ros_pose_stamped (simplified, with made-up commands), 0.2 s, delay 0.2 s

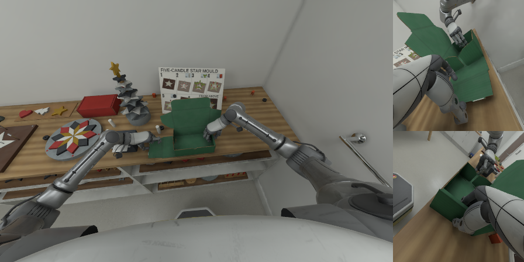R 550 -133 28, 0 -1 -100, -11 99 -1, 4, tips 18 45 133, 25 65 134, 7 65 133, -10 64 130. L 535 211 19, 11 -32 -94, -29 89 -34, 38, tips 13 -10 122, 16 -83 124, 6 -47 80, -11 -44 72. Base. Head -4 53. Camera 128 -5 692, 59 -5 -80, -8 -100 0
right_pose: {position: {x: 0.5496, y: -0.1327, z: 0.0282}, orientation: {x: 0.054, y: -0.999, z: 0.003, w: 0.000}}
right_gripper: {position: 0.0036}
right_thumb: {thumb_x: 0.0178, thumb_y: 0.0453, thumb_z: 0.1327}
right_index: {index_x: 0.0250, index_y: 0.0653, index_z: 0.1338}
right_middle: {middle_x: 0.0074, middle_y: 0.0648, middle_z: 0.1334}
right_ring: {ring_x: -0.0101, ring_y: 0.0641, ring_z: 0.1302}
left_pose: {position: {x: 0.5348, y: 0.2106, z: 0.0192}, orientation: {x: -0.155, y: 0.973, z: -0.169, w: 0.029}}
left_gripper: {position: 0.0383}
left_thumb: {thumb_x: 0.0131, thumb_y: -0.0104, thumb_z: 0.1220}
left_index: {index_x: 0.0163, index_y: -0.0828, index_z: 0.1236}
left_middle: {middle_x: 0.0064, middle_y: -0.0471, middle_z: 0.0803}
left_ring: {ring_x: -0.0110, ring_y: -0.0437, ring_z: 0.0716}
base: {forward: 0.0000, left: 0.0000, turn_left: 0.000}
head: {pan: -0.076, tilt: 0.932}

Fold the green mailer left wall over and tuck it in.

right_pose: {position: {x: 0.5494, y: -0.1302, z: 0.0277}, orientation: {x: 0.054, y: -0.999, z: 0.000, w: 0.000}}
right_gripper: {position: 0.0000}
right_thumb: {thumb_x: 0.0109, thumb_y: 0.0746, thumb_z: 0.1186}
right_index: {index_x: 0.0230, index_y: 0.0509, index_z: 0.1281}
right_middle: {middle_x: 0.0061, middle_y: 0.0563, middle_z: 0.1289}
right_ring: {ring_x: -0.0102, ring_y: 0.0598, ring_z: 0.1285}
left_pose: {position: {x: 0.5354, y: 0.1923, z: 0.0559}, orientation: {x: -0.156, y: 0.981, z: -0.114, w: 0.021}}
left_gripper: {position: 0.0258}
left_thumb: {thumb_x: 0.0150, thumb_y: -0.0238, thumb_z: 0.1221}
left_index: {index_x: 0.0166, index_y: -0.0824, index_z: 0.1235}
left_middle: {middle_x: 0.0064, middle_y: -0.0463, middle_z: 0.0804}
left_ring: {ring_x: -0.0110, ring_y: -0.0433, ring_z: 0.0714}
head: {pan: -0.074, tilt: 0.931}
